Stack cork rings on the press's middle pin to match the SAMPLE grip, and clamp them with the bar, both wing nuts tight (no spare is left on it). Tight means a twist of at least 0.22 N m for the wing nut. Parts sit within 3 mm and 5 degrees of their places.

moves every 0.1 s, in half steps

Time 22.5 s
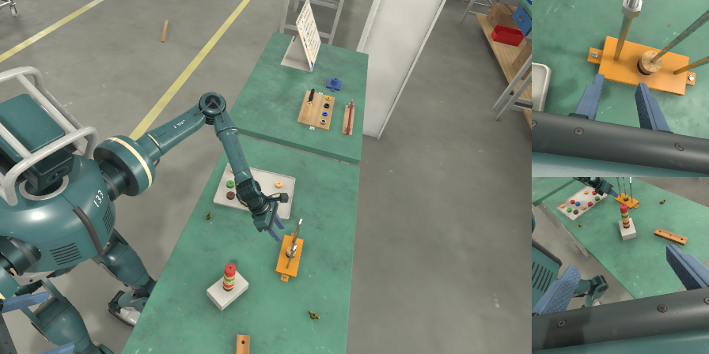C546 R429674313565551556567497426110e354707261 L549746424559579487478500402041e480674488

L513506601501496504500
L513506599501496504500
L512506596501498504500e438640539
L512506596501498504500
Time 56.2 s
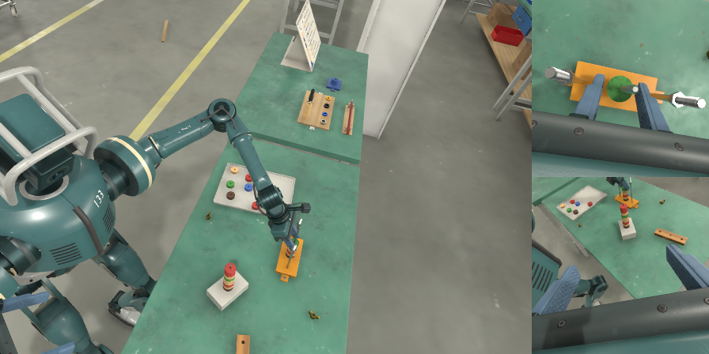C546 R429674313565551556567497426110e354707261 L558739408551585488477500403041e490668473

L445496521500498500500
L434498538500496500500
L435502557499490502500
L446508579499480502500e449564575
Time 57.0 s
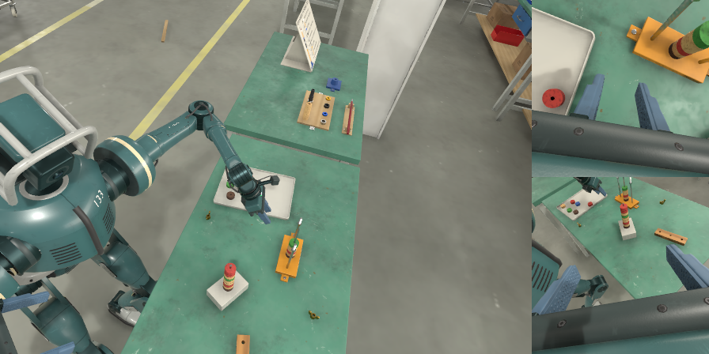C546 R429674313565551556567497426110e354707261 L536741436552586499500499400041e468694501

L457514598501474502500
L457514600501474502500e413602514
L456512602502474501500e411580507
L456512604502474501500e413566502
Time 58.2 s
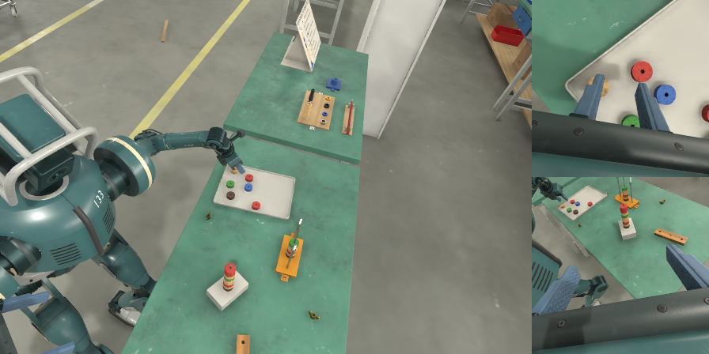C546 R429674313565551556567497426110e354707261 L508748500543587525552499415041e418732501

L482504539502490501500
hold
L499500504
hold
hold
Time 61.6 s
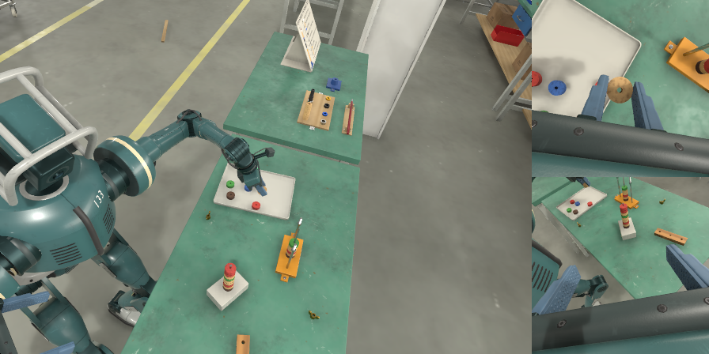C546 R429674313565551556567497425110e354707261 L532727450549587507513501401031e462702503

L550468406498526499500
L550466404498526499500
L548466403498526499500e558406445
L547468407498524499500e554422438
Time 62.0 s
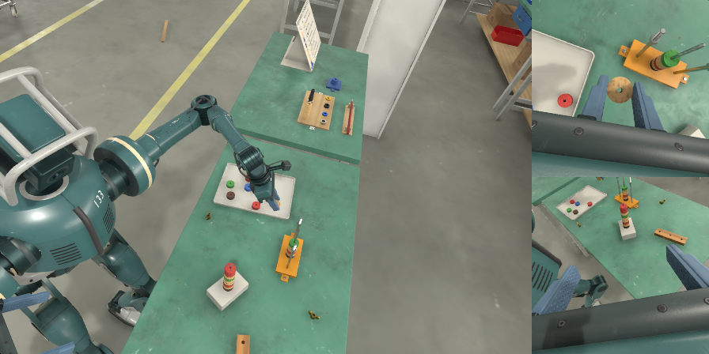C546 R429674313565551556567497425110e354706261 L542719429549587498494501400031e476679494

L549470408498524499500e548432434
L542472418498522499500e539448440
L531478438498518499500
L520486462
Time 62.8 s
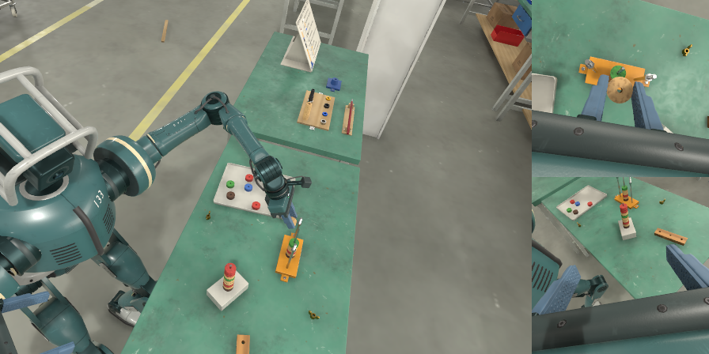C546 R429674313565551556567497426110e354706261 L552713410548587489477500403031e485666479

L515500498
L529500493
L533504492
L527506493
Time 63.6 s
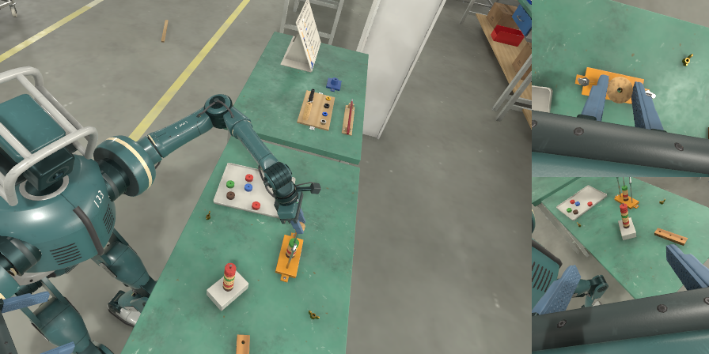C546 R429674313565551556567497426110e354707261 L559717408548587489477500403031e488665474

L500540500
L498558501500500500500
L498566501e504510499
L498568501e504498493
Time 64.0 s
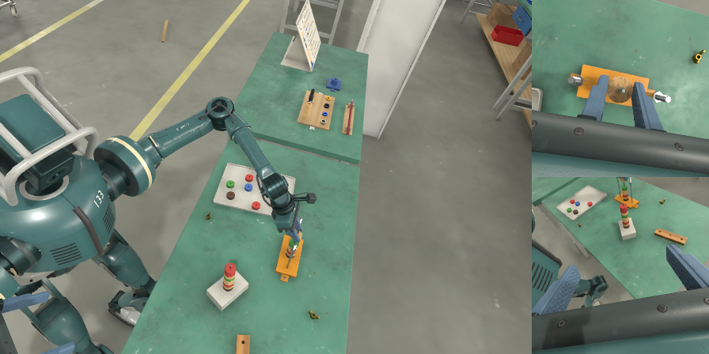C546 R429674313565551556567497426110e354707261 L559729408548587489477500403031e489668474

L499556502e506492487
L499536502
L499516502
hold
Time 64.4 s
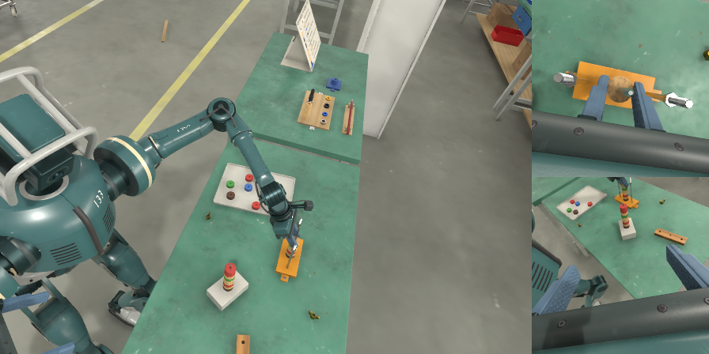C546 R429674313565551556567497426110e354706261 L559735408548587489477500403030e490667472

hold
L500502500500500500511
hold
hold
L500498500
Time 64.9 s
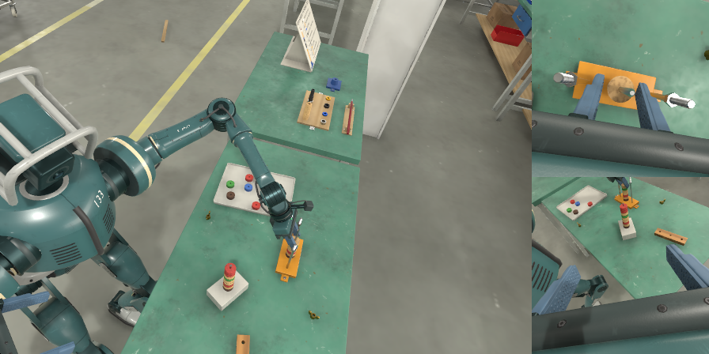C546 R429674313565551556567497426110e354707261 L559736408548587489477500403041e490667472

L496498501
L478496505
L457496513
L439498534500498500500
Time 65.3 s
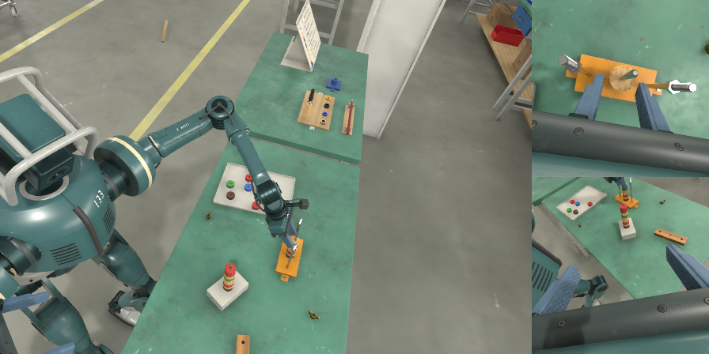C546 R429674313565551556567497426110e354707261 L554735409548587489477500403041e487668476

L434502553
L445508574500496500500
L460514589500494500500
L467518595500494500500
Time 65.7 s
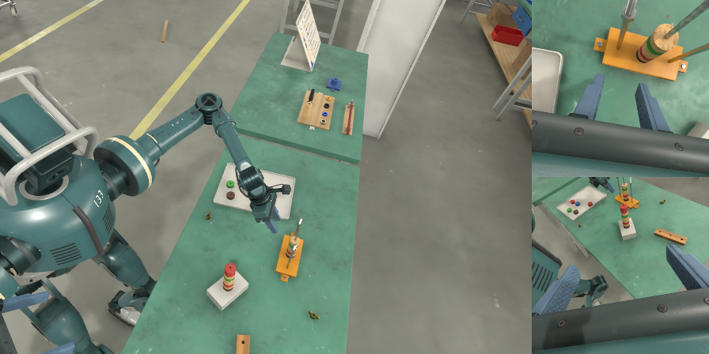C546 R429674313565551556567497426110e354707261 L542737425549587490480500402041e476679494

L469518595500494500500
L471518596500494500500e419644541
L470518598502494501500e415624525
L469518601502492501500
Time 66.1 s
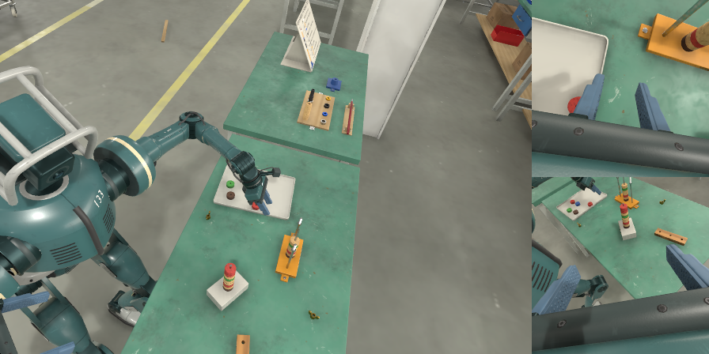C546 R429674313565551556567497426110e354706261 L536740445550586491484499401041e458709504

L468518603502492501500
L469518601502494501500
L469518601502494501500
L469518601502492501500
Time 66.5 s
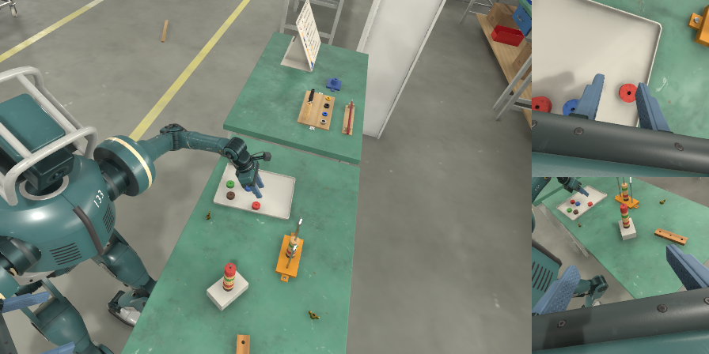C546 R429674313565551556567497426110e354706261 L529744467550586494489499401041e441725504

L469518600502492501500
L470518598502494501500
L472516592500494500500
L479512571500494500500
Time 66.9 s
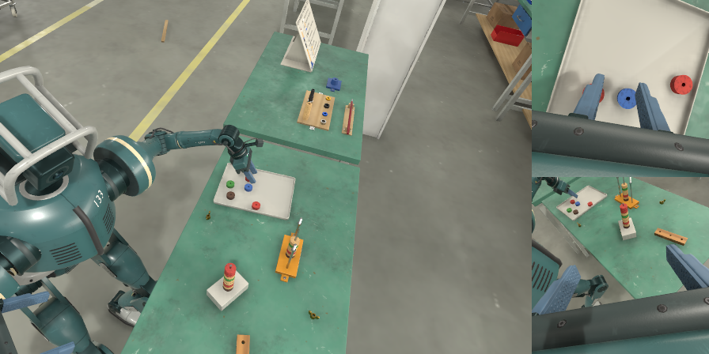C546 R429674313565551556567497426110e354706261 L523748488550586496493499400041e428731502

L485508550
L491504527
hold
hold
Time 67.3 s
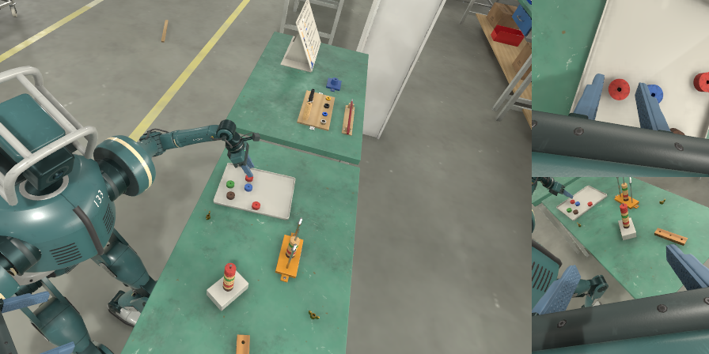C546 R429674313565551556567497426110e354706261 L521749495550586497495500400041e424732502

hold
hold
hold
L501500498
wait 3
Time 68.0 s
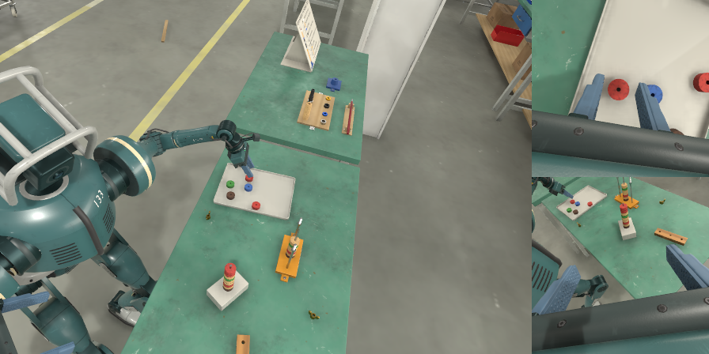C546 R429674313565551556567497426110e354706261 L521749495550586497495500400041e425732502

L501514498
L501526496
L499530498
L498526499
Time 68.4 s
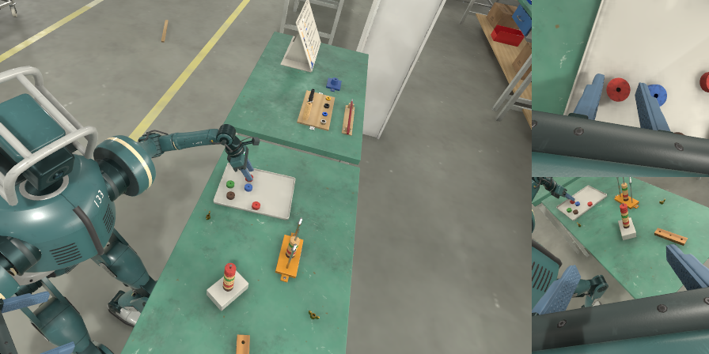C546 R429674313565551556567497426110e354706261 L521754494550586497495500400041e423734501

L500522500
L500520500
L500514500
hold
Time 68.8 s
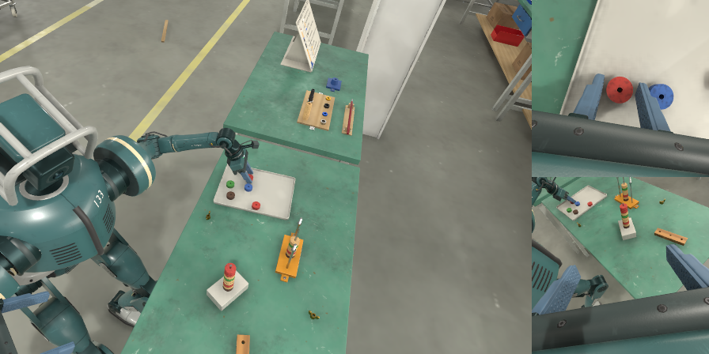C546 R429674313565551556567497426110e354706261 L521758494550586497495500400041e422735500

hold
hold
L500498500500500500460
hold
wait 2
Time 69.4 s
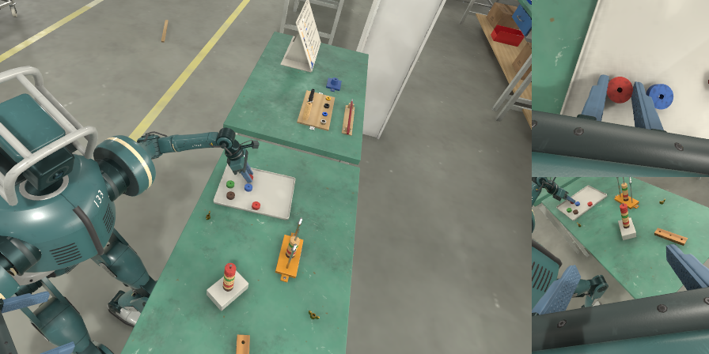C546 R429674313565551556567497426110e354706261 L521758494550586497495500400030e422735500

hold
hold
L501488498
L501464498
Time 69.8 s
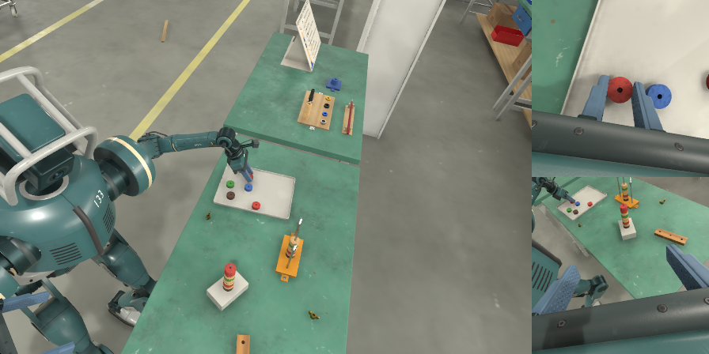C546 R429674313565551556567497426110e354706261 L521756494550586497495500400030e422734500

L506442485
L514430462500502500500
L525432438500504500500e553466520
L532446418500506500500
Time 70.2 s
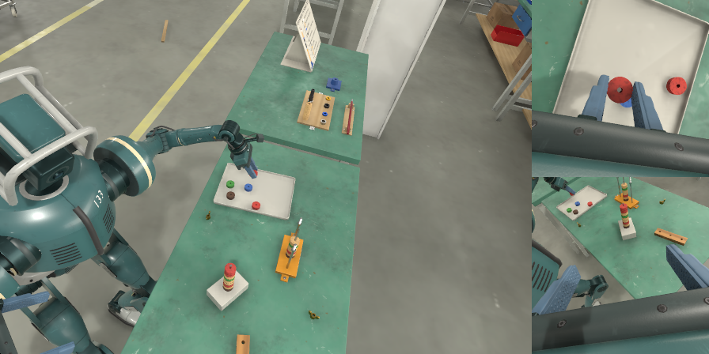C546 R429674313565551556567497426110e354706261 L524741484550586496493500400030e430729503

L535460408500506500500
L536464404500506500500
L536464404500506500500
L536462404500506500500
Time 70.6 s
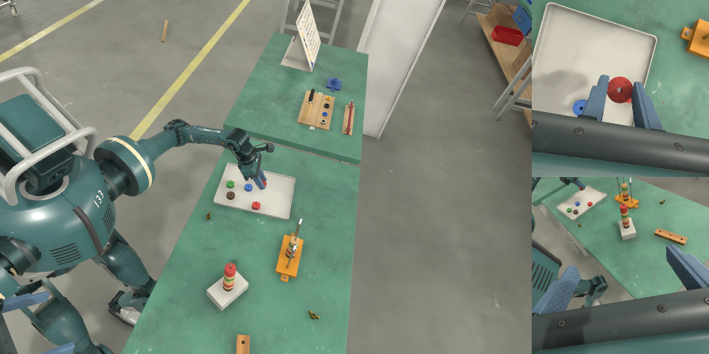C546 R429674313565551556567497425110e354706261 L532733463550586495489501401030e447719505

L536464404498506499500
L536464404498508499500
L535464406500508500500
L538462404500506500500
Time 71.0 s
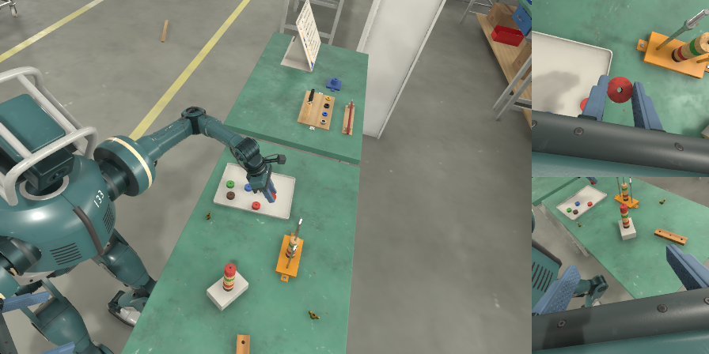C546 R429674313565551556567497425110e354706261 L540725442550587493484501401030e464700503

L538464404498506499500
L537464406498506499500
L535464406498506499500e556406438
Re506504500 L535464406498506499500e551424431
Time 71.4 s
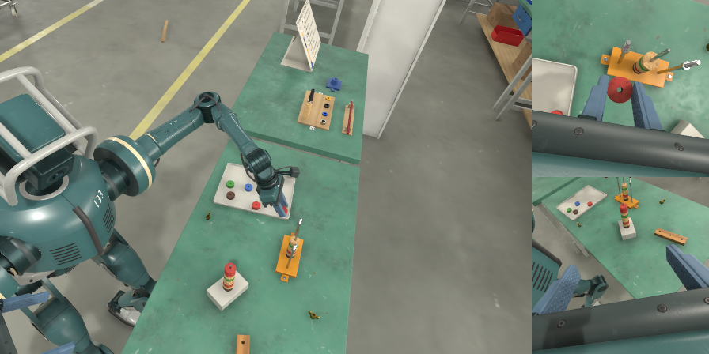C546 R429674313565551556567497425110e354706261 L547717421549587491480501402030e477675491

L532470419498506499500
L524476440498506499500
L516484463
L507494483
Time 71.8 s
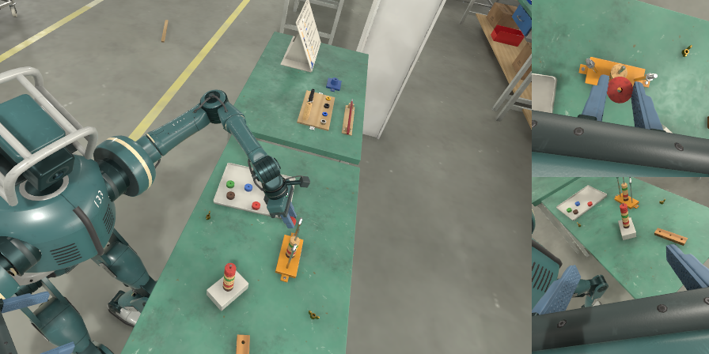C546 R429674313565551556567497426110e355707261 L551713409549586489477500403030e484665480

L501498496
hold
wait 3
L501500502
hold
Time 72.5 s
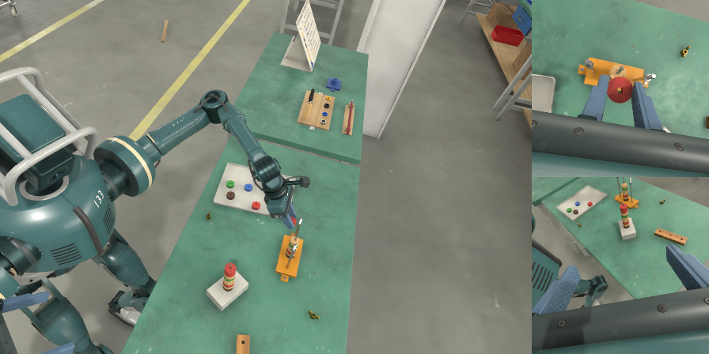C546 R429674313565551556567497426110e354707261 L551713409549586488477500403030e484665479

hold
hold
L516500496
L529500491
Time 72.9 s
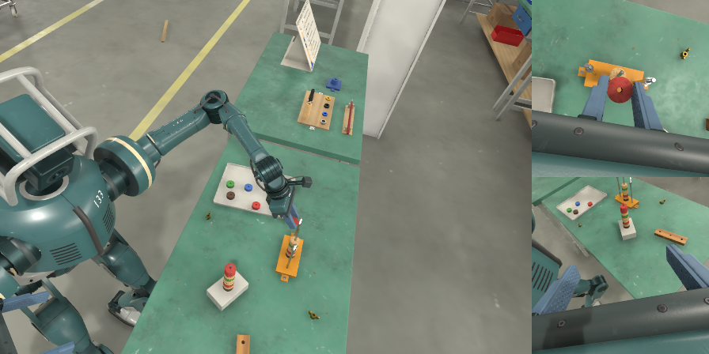C546 R429674313565551556567497426110e354707261 L554713409549586488477500403030e485665479

L532502490
L527506493
L518510496
L509514498
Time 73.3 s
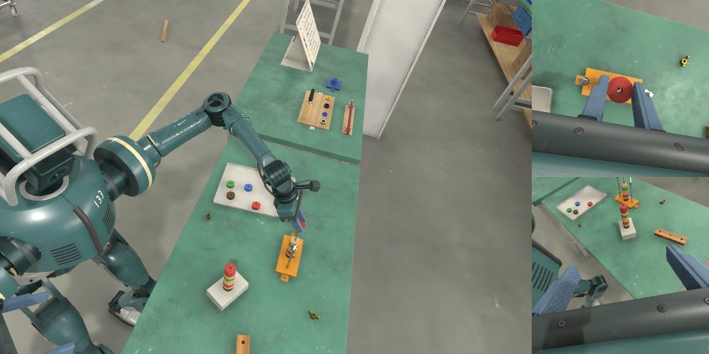C546 R429674313565551556567497426110e354707261 L559714408549586488477500403030e487664475

L502518499
L500522500
L499536502
L499548502
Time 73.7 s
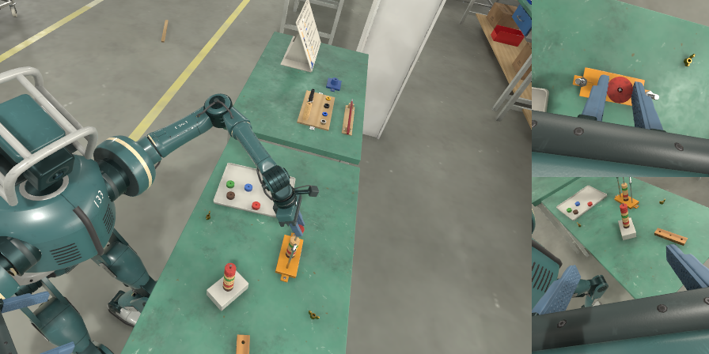C546 R429674313565551556567497426110e354707261 L559721408549586488477500403030e488665474

L500556500e508520502
L498554499e509516498
L498544499e503500495
L498528499e502494492
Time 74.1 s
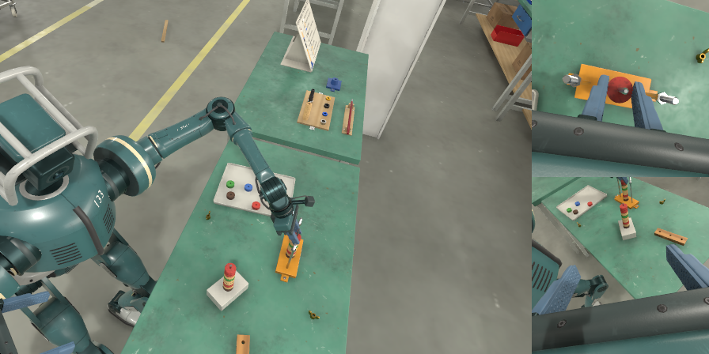C546 R429674313565551556567497426110e354707261 L559731407549586488477500403030e489668474

L500512500
hold
hold
hold
L500500500500500500511
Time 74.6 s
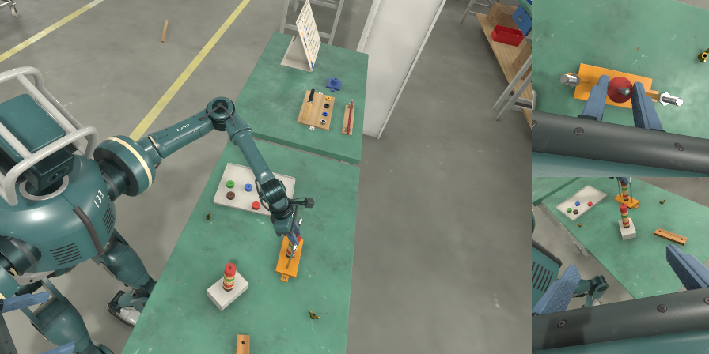C546 R429674313565551556567497426110e354707261 L559732408549586488477500403030e489667473

hold
hold
hold
L487500503
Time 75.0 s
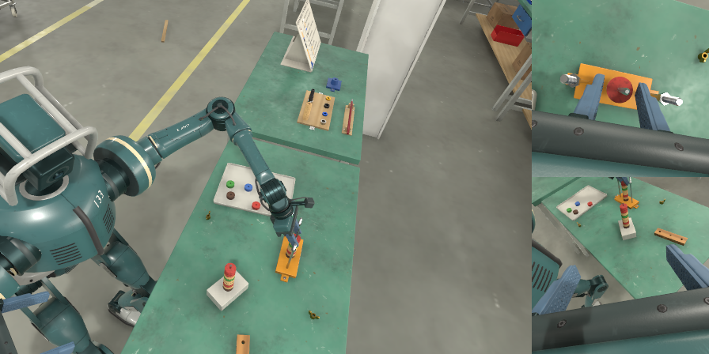C546 R429674313565551556567497426110e354707261 L559732407549586488477500403041e489667473

L467498508
L450498518500498500500
L438502529500496500500
L444508541500488500500
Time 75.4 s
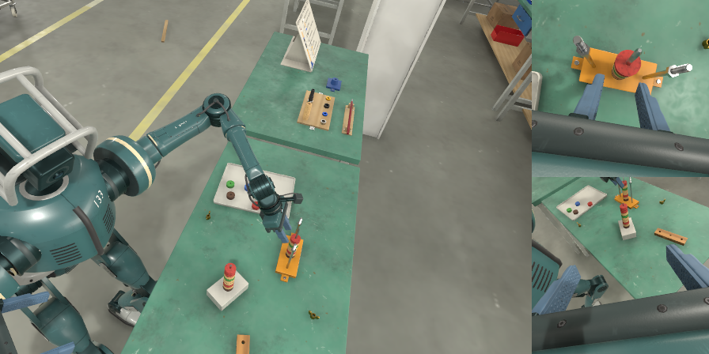C546 R429674313565551556567497426110e354707261 L549732411549586489478500402041e485669481

L463512544500476500500
L477516548501468502500
L479518555501464502500
L478522560500464500500
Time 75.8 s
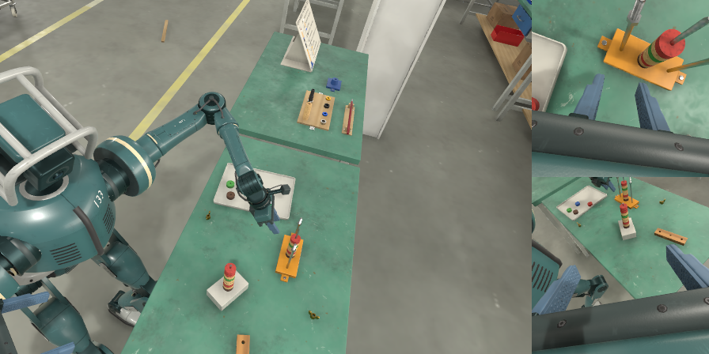C546 R429674313565551556567497426110e354707261 L542735422550587500500500400041e480673488

L478522560500466500500
L478522560500466500500
L478520558500464500500
L476522560501464502500
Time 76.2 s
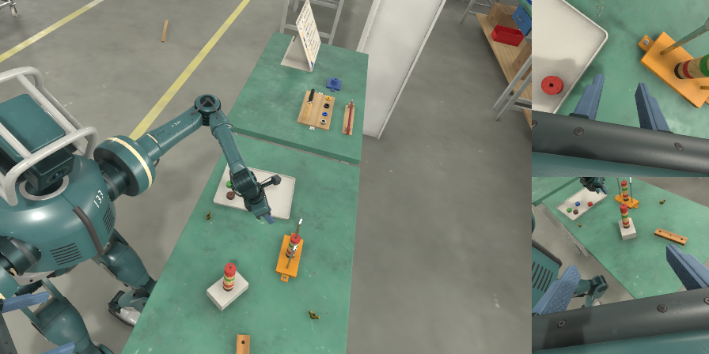C546 R429674313565551556567497426110e354707261 L538740436549587513526499404041e476681494

L478520560502466501500
L476522560502466501500
L476522560500466500500
L476520558500466500500
